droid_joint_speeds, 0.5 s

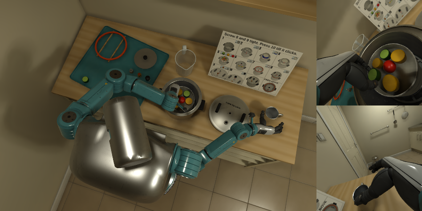R joints 4 4 37 105 -27 -45 104, 422 -603 156, 84 -29 -45, -33 -94 0, 92, tips 15 -7 124, 21 101 125, 4 100 125. L joints 69 -5 -95 93 31 -102 96, 398 -73 128, -1 14 -99, -100 -5 0, 19, tips 15 -22 124, 15 -70 125, 6 -44 63. Torso joints 418. Base. Camera -42 -202 1395, 27 14 -95, 32 -95 -5

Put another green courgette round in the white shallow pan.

[0.00, 0.00, 0.00, 0.01, 0.00, -0.01, 0.00, 0.03, 0.000, 0.000, 0.000, 0.000, 0.000, 0.000, 0.000, 0.000, 0.000, -0.10, 0.00, 0.01, -0.06, -0.11, 0.03, -0.04, 0.95, 0.000, 0.000, 0.000, 0.000, 0.000, 0.000, 0.000, 0.000, 0.000, -0.002, 0.000, 0.000, 0.000]
